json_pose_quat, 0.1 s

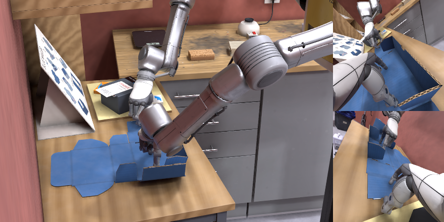R 638 -234 5, 5 7 -100, 58 81 8, 24, tips 15 23 122, 17 78 124, 7 47 80, -11 44 71. L 665 25 16, 0 -1 -100, 5 100 -1, 64, tips 10 4 133, 16 -104 136, 7 -47 74, -11 -44 65. Base. Camera 985 1333 911, -23 -85 -47, -96 27 -1
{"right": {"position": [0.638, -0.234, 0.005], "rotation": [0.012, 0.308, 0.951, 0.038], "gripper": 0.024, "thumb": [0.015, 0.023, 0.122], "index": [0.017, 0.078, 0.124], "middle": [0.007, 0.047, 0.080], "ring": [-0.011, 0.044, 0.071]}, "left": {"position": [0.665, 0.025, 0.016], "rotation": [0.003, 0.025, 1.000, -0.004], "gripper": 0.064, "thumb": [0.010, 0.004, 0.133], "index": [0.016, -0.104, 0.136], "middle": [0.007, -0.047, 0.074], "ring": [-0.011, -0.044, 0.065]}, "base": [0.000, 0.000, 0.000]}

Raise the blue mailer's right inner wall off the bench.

{"right": {"position": [0.641, -0.230, 0.004], "rotation": [0.014, 0.308, 0.950, 0.049], "index": [0.016, 0.080, 0.123]}, "left": {"position": [0.664, 0.026, -0.002], "rotation": [0.000, 0.027, 1.000, 0.007], "gripper": 0.049, "thumb": [0.010, -0.003, 0.135], "index": [0.016, -0.099, 0.137], "middle": [0.007, -0.047, 0.073], "ring": [-0.011, -0.045, 0.064]}}
